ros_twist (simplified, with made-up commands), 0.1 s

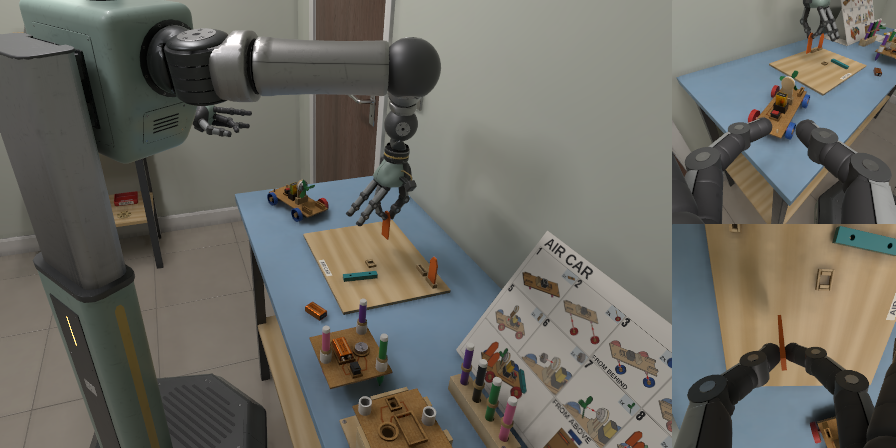R 471 -393 122, -6 3 -100, -89 46 7, 1, tips 0 -11 145, 23 92 138, 0 7 146, -23 96 135. L 478 180 199, 16 -95 -26, -99 -17 0, 19, tips 0 19 145, 23 -103 129, 0 -18 147, -23 -103 129. Base. Camera -479 -930 743, 69 51 -52, 60 -80 2

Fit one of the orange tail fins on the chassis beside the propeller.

right_twist: {linear: {x: 0.045, y: 0.265, z: -0.002}, angular: {x: -0.02, y: 0.00, z: 0.27}}
right_gripper: {position: 0.000}
right_thumb: {thumb_x: 0.000, thumb_y: 0.000, thumb_z: 0.000}
right_index: {index_x: 0.000, index_y: 0.009, index_z: -0.009}
right_middle: {middle_x: 0.000, middle_y: 0.000, middle_z: 0.000}
right_ring: {ring_x: 0.000, ring_y: 0.000, ring_z: 0.000}
left_twist: {linear: {x: -0.002, y: 0.003, z: 0.000}, angular: {x: 0.00, y: 0.00, z: 0.00}}
left_gripper: {position: 0.019}
left_thumb: {thumb_x: 0.000, thumb_y: 0.000, thumb_z: 0.000}
left_index: {index_x: 0.000, index_y: 0.000, index_z: 0.000}
left_middle: {middle_x: 0.000, middle_y: 0.000, middle_z: 0.000}
left_ring: {ring_x: 0.000, ring_y: 0.000, ring_z: 0.000}
cmd_vel: {linear: {x: 0.000, y: 0.000}, angular: {z: 0.00}}
